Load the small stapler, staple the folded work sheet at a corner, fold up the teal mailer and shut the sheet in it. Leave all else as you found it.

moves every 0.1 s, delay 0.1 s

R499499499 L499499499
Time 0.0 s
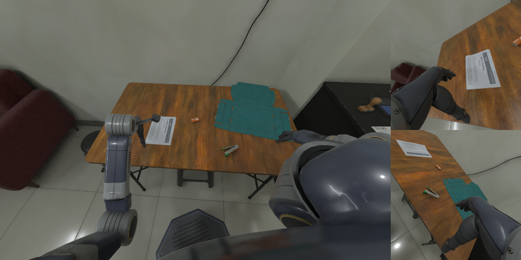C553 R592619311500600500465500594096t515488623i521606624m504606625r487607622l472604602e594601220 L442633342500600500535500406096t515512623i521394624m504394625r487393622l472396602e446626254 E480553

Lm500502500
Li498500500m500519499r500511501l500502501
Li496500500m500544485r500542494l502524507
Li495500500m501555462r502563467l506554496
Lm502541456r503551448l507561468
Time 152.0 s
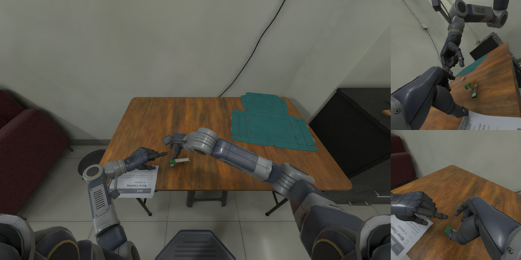C548 R478630334459591489474500597025t515519624i515574625m506544574r490540566l478539560e578609292 L461644330561571535439571465066t516507624i515397625m506456575r490459566l478461560e452634243 E500548

hold
hold
hold
Le496500499
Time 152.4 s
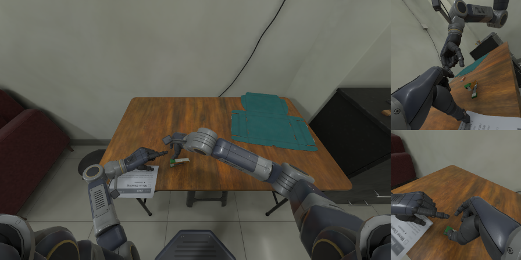C548 R478630334459591489475500597025t515519624i515574625m506544574r490540566l478539560e578609292 L461644330561571535439571465072t515512623i515394624m506456575r490459566l479461560e452634243 E500548

L500499499
hold
Le495500499
Rt500499500i500501500 L500500498t500497501i500503501
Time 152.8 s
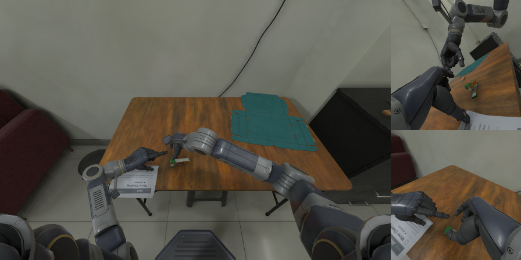C548 R478630334459591489475500597025t515519624i515574625m506544574r490540566l478539560e578609292 L461643330562570535439571465072t515513623i515394624m506456575r490459566l479461560e450634242 E500548

R500500500501499499500 L496501490501496499500t500488502i499511502
R500500502502499498500 L495502481501491498500t500489501i499511501
R500501502502500497500 L492503473502487496500t500487500i500513500
R500501502502500497500 L489504468503484496500t500490500i500511500
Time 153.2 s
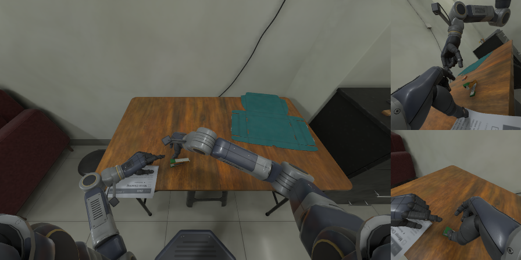C548 R478631335462592490474499596026t515518624i515575625m506544574r490540566l478539560e578608293 L458644323559568544446574459053t515500625i515407625m506456575r490459566l479461560e457633233 E500548

R500502503502499497500 L488505466503483496500t500488500i500512500e539490472
R501502504502499496500 L489505466502483495500t500487500i500513500
R500502504502500496500 L490505467502484495500t500497500i500502500m500500499
R500502505502500496500 L489506467503484496500t500496500i500503500m500500497r500500498l500499498e536484489
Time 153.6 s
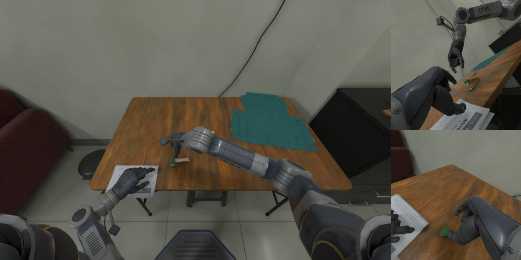C548 R478632338467594493473498596026t515518624i515575625m506544574r490540566l478539560e576606296 L453646309549562561464578450033t515487625i515421625m506456575r490459566l479461560e474628222 E500548

R500502505503499496500 L488505467503483496500t500498500i500503500m500501500r500501500l501500500e537484498
R500502504503499496500 L489505467502483495500m500500501r500500501e532484501
R500502503502499496500 L490505467502484495500t500496500r500500501l500500501e525485497
R500502503502500496500 L490505467503484495500t500496500i500504500m500500499r500500499l500500499e521486497
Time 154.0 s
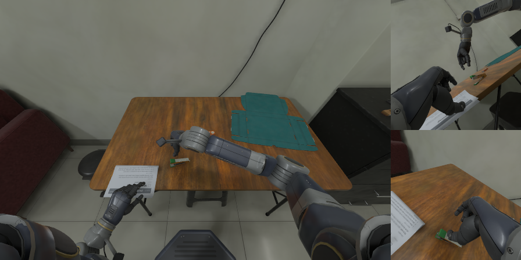C548 R478633340473596496471496596026t515518624i515575625m506544574r490540566l478539560e574604298 L447648295535556575483582446030t515485625i515423625m506456574r490460566l479461560e489620221 E500548

R499502503502500497500 L489509470503484496500t500498500i500501500m501500500r500500499l500499500
R499501502502499497500 L490513476502485496500m501500500r500500501l501500500
R500501502 L494518493501490497500i500498500m500500501r500500501l500500501
R500501502501500498500 L497521509i500499500
